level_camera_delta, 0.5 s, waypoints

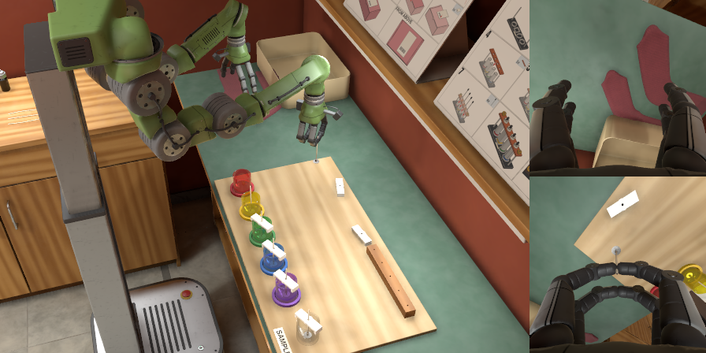R 125 1146 1503, -1 100 0, -46 0 -89, 0, tips 18 -7 130, 18 6 129, -18 6 130, -18 -6 130. L -109 1134 1829, 0 100 0, -54 0 84, 126, tips 18 74 147, 18 -74 146, -18 -74 147, -18 74 147. Base. Camera 1301, -1 65 76, 100 2 0

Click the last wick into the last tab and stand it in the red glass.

R305483457499500501500t500508495i501486491m500487492r500513492 L500500500500500500500t500500500i500500500m500500500r500500500 B500500500
